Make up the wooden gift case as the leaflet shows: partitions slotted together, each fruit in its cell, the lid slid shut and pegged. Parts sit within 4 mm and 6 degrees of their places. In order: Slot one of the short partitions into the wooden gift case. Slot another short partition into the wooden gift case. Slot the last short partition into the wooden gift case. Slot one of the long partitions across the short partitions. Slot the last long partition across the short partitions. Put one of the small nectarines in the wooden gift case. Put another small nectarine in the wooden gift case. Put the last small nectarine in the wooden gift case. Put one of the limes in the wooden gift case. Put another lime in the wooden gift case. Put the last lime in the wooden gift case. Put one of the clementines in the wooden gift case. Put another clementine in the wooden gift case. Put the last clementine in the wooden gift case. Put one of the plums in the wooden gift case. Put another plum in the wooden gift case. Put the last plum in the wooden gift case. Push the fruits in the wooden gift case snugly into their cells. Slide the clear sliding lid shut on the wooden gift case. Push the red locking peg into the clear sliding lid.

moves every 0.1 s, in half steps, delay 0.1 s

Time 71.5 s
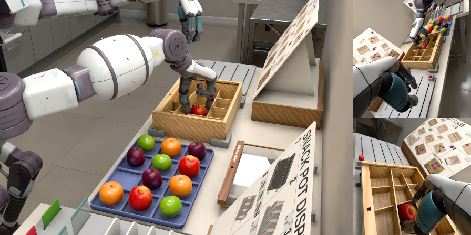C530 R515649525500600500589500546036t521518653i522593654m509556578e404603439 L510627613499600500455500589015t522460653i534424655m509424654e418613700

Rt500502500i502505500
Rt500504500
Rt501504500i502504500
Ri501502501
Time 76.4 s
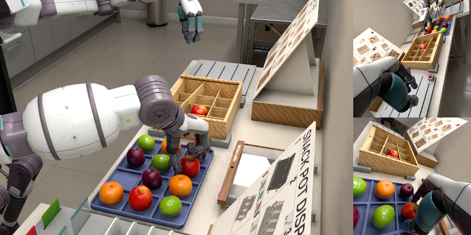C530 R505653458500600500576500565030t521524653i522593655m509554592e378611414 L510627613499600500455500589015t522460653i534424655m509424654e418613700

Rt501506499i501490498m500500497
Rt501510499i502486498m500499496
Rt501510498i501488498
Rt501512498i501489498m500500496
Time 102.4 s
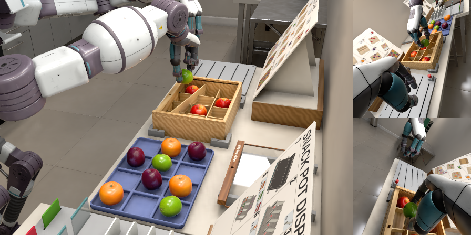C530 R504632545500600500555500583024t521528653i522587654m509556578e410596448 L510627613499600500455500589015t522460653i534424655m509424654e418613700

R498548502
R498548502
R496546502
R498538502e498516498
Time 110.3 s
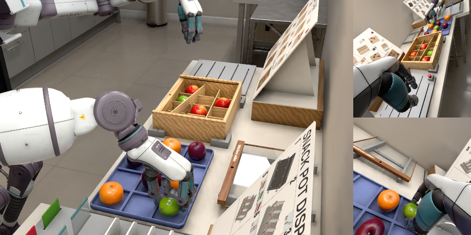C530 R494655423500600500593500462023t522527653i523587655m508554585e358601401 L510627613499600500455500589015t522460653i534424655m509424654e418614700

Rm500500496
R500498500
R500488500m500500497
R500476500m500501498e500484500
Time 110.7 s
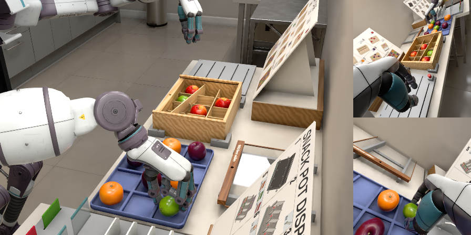C530 R494655423500600500593500462023t522527653i522587655m508554581e358601401 L510627613499600500455500589015t522460653i534424655m509424654e418614700

R500464500e500478500
R500452500m500502498
R500430504
R503410512
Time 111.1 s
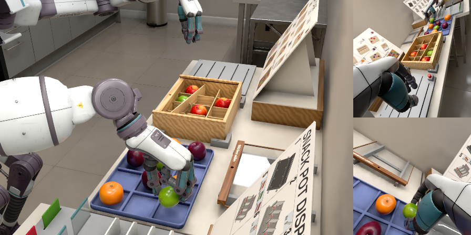C530 R494647423500600500593500462024t522527653i522587655m508556579e358598401 L510627613499600500455500589015t522460653i534424655m509424654e418613700

R509418545500498500500e523464512
R515446581500494502500e535472518
R519472604500490502500e543484523
R521490610500490500500e544492525
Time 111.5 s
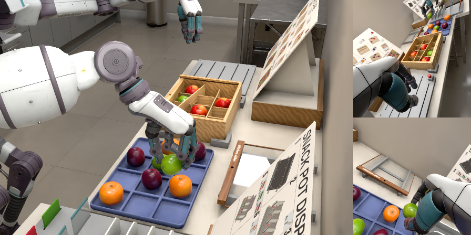C530 R496632434500600500594500465024t522527653i522587655m508556578e362592403 L510627613499600500455500589015t522460653i534424655m509424654e418614700

R521500612500490500500e550496529
R520502614500490500500e550494531
R520500614500490500500e554494536
R520498614500490500500e554496538
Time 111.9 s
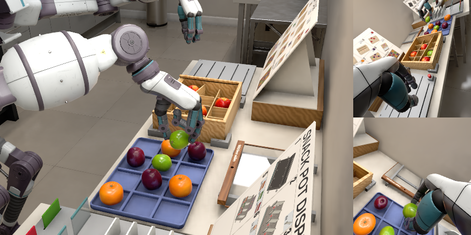C530 R500632458500600500596500472024t522527653i522587655m508556578e372590409 L510627613499600500455500589015t522460653i534424655m509424654e418613700

R520500614500490500500e553498540
R521502612500490500500e555498544
R521500612500490500500e553496546
R521498612502490500500e555496550
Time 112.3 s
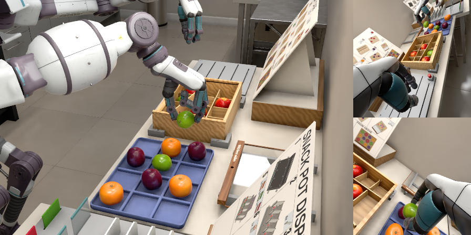C530 R505632482500600500598500479024t522527653i522587655m508556578e384589418 L510627613499600500455500589015t522460653i534424655m509424654e418613700

R519498610502490500500e556496554
R519500604500492500500e549496551
R515500581500494498500
R510498555500494498500
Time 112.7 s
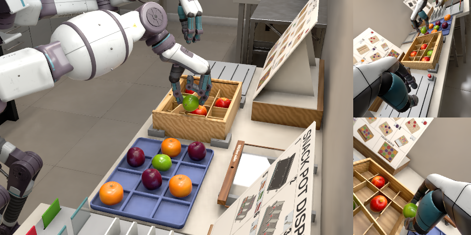C530 R509632505500600500599500485024t522527653i522587655m508556578e395588429 L510627613499600500455500589015t522460653i534424655m509424654e418613700

R504500526
hold
hold
hold
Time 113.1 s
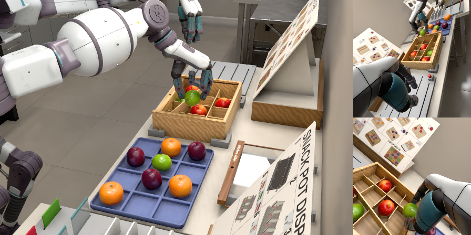C530 R509632510500600500599500487024t522527653i522587655m508556578e399589433 L510627613499600500455500589015t522460653i534424655m509424654e418613700

R500516502
R502536502
R504550502
R506548502e506518504
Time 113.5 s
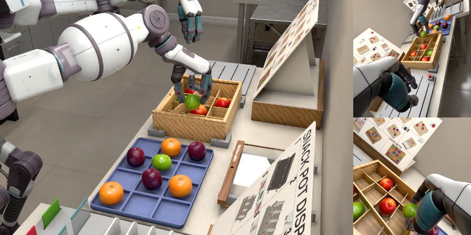C530 R510637510500600500599500487024t522527653i522587655m508556578e399591433 L510627613499600500455500589015t522460653i534424655m509424654e418613700

R502546502e504514502
R500540500
R500532500
R500526500
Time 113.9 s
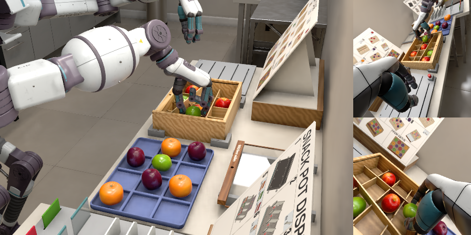C530 R510646510500600500599500487024t522527653i522587655m508556578e399595433 L510627613499600500455500589015t522460653i534424655m509424654e418614700

R498516500
hold
R500500500
hold
Rt499496500i499504500
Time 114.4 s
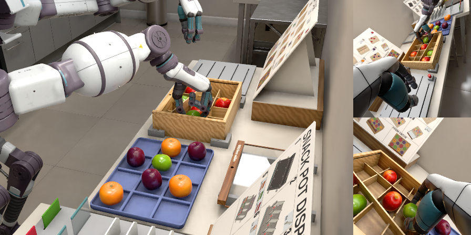C530 R510649510500600500599500487024t522527653i522587655m508556578e399597433 L510627613499600500455500589015t522460653i534424655m509424654e418614700

Rt499494500
Rt498491500
Ri500504500
Rt499500500
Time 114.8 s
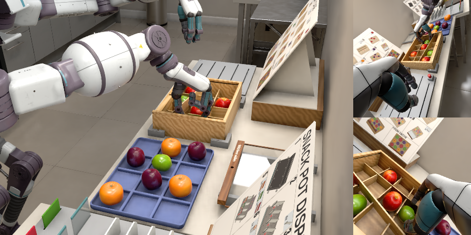C530 R510649510500600500599500487032t520520653i522590655m508556578e399597433 L510627613499600500455500589015t522460653i534424655m509424654e418614700

Rt500504500i499504500
Rt501505500i499505500
Ri499506500
hold
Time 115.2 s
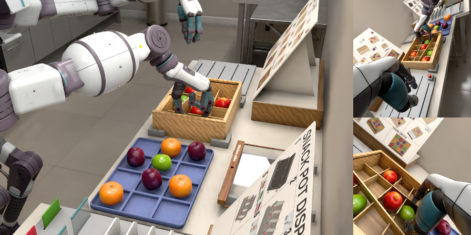C530 R510649511500600500599500488030t520523653i522591654m508556578e399597433 L510627613499600500455500589015t522460653i534424655m509424654e418614700

Ri499504501
Ri501499501
Ri503497500
Ri503499500
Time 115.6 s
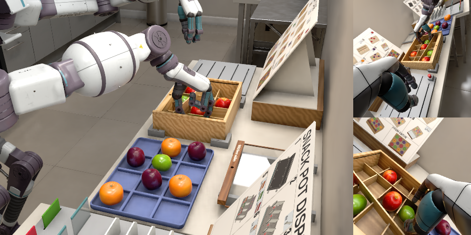C530 R510649510500600500599500487032t521524653i522595655m508556578e399597433 L510627613499600500455500589015t522460653i534424655m509424654e418614700

R500496500t501500500i500498499m500499511
R500480500i498498500
R500458498
R495436488504498500500i499499500m500500506e493470491
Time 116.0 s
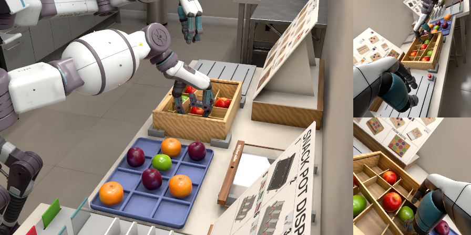C530 R510646510500600500599500487030t521524653i522592655m508555588e399597433 L510627613499600500455500589015t522460653i534424655m509424654e418614700

R490430471510492503500m500499504e474470472
R482450445518486503500m500500502
R475482424524480504500m500500501
R472502414528478504500m500500501
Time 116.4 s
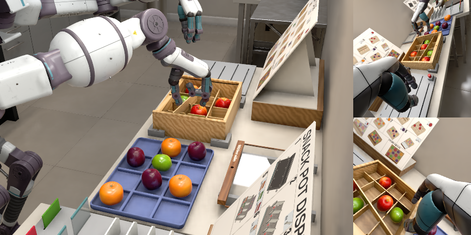C530 R507634503499600508600502495029t522524653i522592655m509554592e394592428 L510627613499600500455500589015t522460653i534424655m509424654e418613700

R472504414530478504500e432538439
R472502416530478504500e435536448
R472502416530476504500e445536458
R472504414530476504500
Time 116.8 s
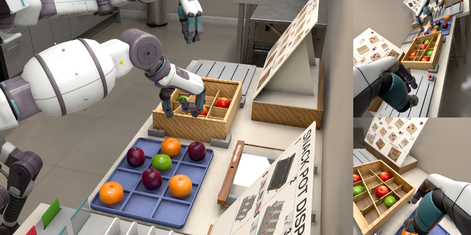C530 R501634486493596527599504512029t522524653i522592655m509554593e380600415 L510627613499600500455500589015t522460653i534424655m509424654e418613700

R472506414530478506500
R472508416530478506500
R473514418528476504500
R475532424526478504500e486542497
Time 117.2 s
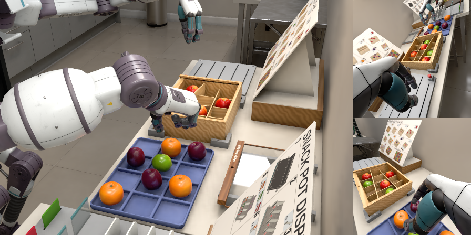C530 R495635469484588544596503529029t522524653i522592655m509554593e371608409 L510627613499600500455500589015t522460653i534424655m509424654e418613700

R478548434524482506500e492538501
R485550457516488505500
R493542482
R498522498
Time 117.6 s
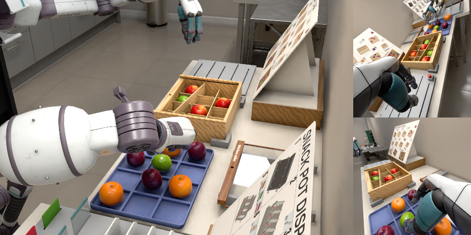C530 R491643458477581554592500540029t522524653i522592655m509554593e369616409 L510627613499600500455500589015t522460653i534424655m509424654e418613700

R500508502
R500500500500500500500
hold
R500504500t500498500i500502500
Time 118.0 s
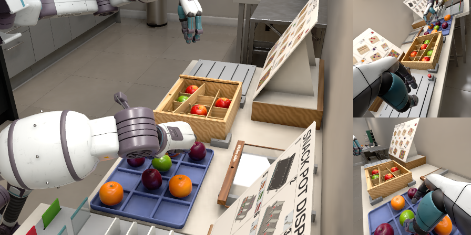C530 R491645458477581554592500540029t522524653i522592655m509554593e369618409 L510627613499600500455500589015t522460653i534424655m509424654e418613700

R498514506t500495500i500505500
R493526514t500493500i500507500
R491538517
R489544517
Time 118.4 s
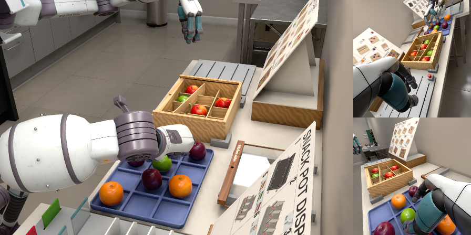C530 R490649459477581554592500540037t521519653i522597655m509554593e368620409 L510627613499600500455500589015t522460653i534424655m509424654e418613700

R491536515
R495526510e494506498
R498514506
hold
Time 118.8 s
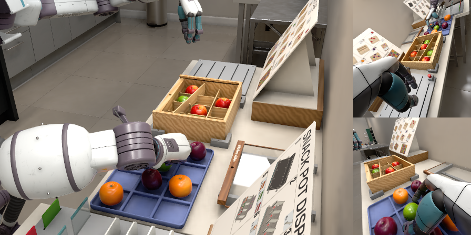C530 R488656462476581554592500540039t521517653i522599655m509554593e366623409 L510627613499600500455500589015t522460653i534424655m509424654e418613700

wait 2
Rt500505500i500497500
Rt500507500i500495500
hold
Rt500504500i500495500
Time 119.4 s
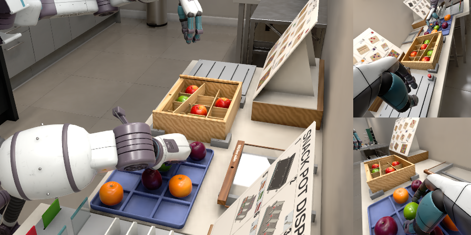C530 R488656462477581554592500540033t521522653i522596655m509554593e366623409 L510627613499600500455500589015t522460653i534424655m509424654e418614700

Rt500503500i500495500
Rt500503500i500495500
Rt500503500i500495500
Rt500502500i500497500
Rt501506499i501493499m500500497
Rt501511498i501489498m500499496
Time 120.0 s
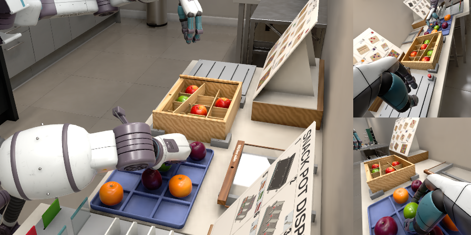C530 R488656462477581554592500540028t521525653i522591655m509554593e366623409 L510627613499600500455500589015t522460653i534424655m509424654e418614700

hold
Rt501512498i502487498m500500496
Rt501512498m500500496
Rm500500496
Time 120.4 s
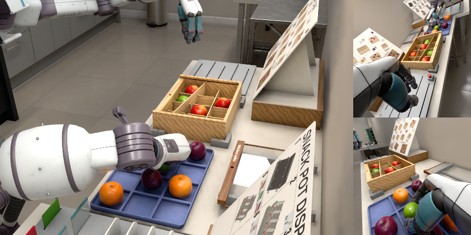C530 R488656462477581554592500540025t521526653i522589655m509554588e366623409 L510627613499600500455500589015t522460653i534424655m509424654e418614700

Rm500500496
hold
Rm500500496
R500494500
